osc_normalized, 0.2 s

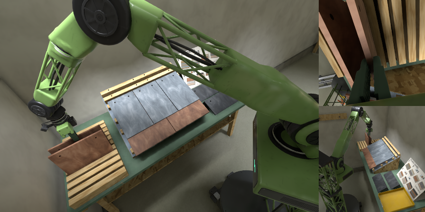R 963 283 153, 0 0 -100, 82 -57 0, 9. Camera 321 501 712, 39 -65 -65, -90 -40 -15

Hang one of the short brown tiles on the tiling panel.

[-0.003, -0.002, 0.095, 0.000, 0.000, 0.000, 1.00]
